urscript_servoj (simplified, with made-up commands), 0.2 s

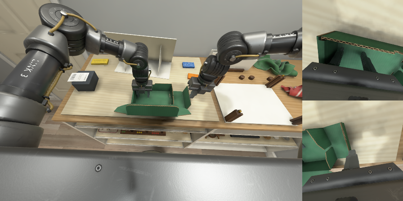R joints 104 35 -115 116 -63 5 -10, 467 -213 93, 0 13 -99, 0 -99 -13, 0. L joints 99 4 -121 93 -59 7 -2, 508 66 27, 1 0 -100, 0 -100 0, 53. Torso joints 748. Base. Head 2 57. Camera 114 3 580, 54 2 -84, 4 -100 0
right: servoj([1.8237, 0.6174, -2.0100, 2.0302, -1.0926, 0.0862, -0.1788])
right: rq_move(255)
left: servoj([1.7206, 0.0775, -2.1131, 1.6160, -1.0353, 0.1246, -0.0412])
left: rq_move(133)
set_torso([0.748])
set_base([0.000, 0.000, 0.0000])
set_head([0.0365, 1.0034])

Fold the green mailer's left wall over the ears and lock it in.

right: servoj([1.7758, 0.6090, -2.0053, 2.0088, -1.0264, 0.0643, -0.1906])
right: rq_move(254)
left: servoj([1.7030, 0.0702, -2.1200, 1.5939, -1.0243, 0.1246, -0.0519])
set_torso([0.745])
set_base([0.000, 0.000, 0.0002])
